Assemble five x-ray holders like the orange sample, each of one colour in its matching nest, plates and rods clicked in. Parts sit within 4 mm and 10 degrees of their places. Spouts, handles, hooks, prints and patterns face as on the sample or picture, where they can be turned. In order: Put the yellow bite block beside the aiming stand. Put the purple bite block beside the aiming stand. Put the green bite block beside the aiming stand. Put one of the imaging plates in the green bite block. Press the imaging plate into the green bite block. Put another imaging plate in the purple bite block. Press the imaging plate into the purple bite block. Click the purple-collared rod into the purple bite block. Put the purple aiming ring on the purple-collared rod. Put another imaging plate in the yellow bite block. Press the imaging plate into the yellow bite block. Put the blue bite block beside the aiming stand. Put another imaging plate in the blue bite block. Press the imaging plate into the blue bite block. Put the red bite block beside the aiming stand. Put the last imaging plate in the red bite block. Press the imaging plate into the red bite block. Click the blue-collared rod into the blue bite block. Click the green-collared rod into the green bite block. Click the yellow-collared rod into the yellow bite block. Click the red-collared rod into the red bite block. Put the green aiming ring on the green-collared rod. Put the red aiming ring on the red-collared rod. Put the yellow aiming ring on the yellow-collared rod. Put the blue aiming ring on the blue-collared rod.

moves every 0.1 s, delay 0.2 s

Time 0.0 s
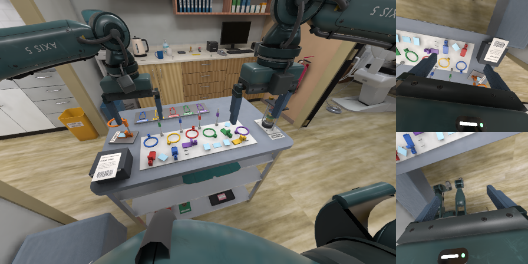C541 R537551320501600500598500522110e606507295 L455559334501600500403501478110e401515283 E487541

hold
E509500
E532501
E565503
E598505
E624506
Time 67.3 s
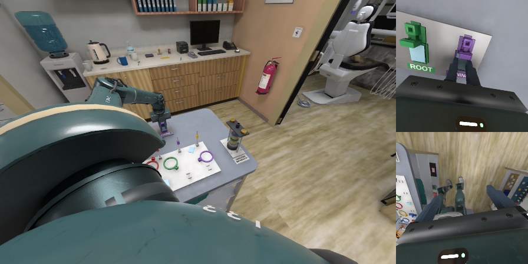C543 R596550244500600500569500427110e610506173 L444641409500600501592499540018e431549346 E546544

L499510497498501501500
L500499499499500500514
L502489497
L506479493
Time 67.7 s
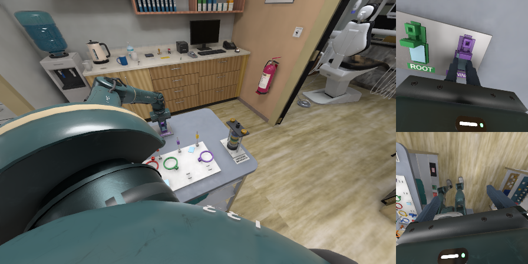C543 R596550244500600499569500427110e610506172 L444641408500600501592500540019e431549345 E546544

L514471481
L522468470
L527469462
L529472459
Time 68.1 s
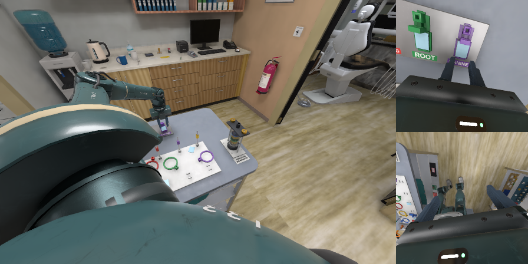C544 R596549244500600499569500427110e610506172 L449631402500600501592500540032e424544341 E546544

L531474457
L531476457
L531478455498500500500
L530482456
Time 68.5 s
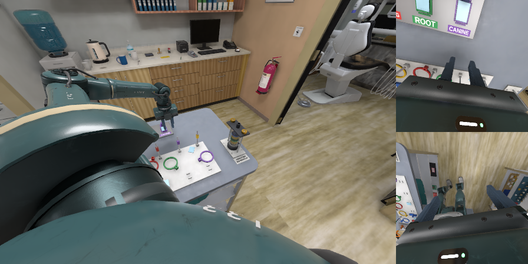C544 R596549244500600499569500427110e611506172 L461619385500600502592500540032e413540334 E546544

L527495462
L521508470
L512517482
L504519494
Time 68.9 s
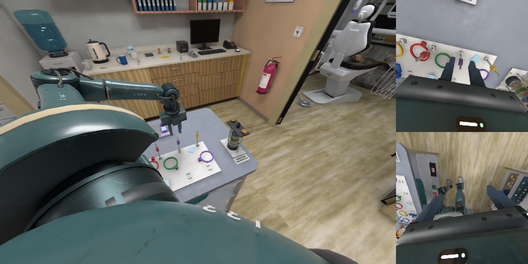C544 R596550244500600499569500427110e611506172 L473615368499600501592500540032e411539332 E546544

L500513499
hold
hold
hold
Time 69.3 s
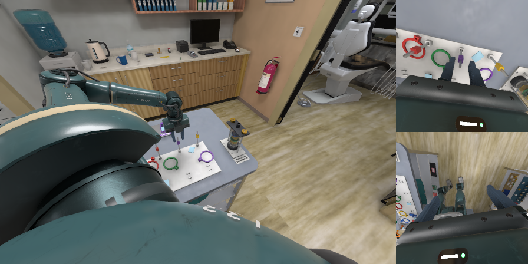C544 R596549244500600499569500427110e611506172 L475621365500600500592500540032e413539333 E546544

L499506500
L498512499500499499500
L499515498
L499514499
L500511500
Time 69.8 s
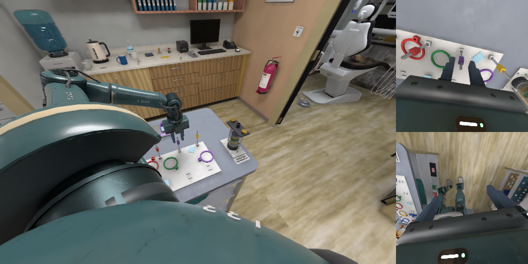C544 R596550244500600499569500427110e611506172 L474623365500600500591500541032e413540333 E546544

L500508500
L500505499
hold
hold
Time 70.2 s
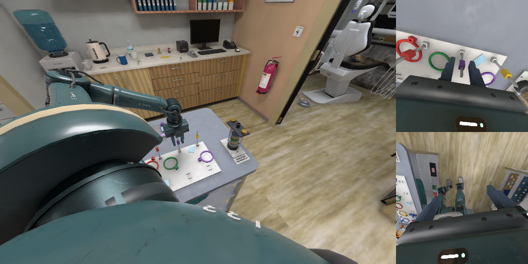C544 R596550244500600499569500427110e611506172 L474628364500600500591500541032e414540334 E546544

L500500501500500500467
hold
hold
hold
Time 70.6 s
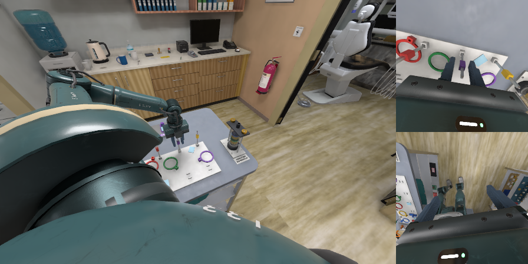C544 R596550244500600499569500427110e611506172 L474628364500600500591500541029e414540335 E546544

hold
hold
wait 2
L500491500
L499482502
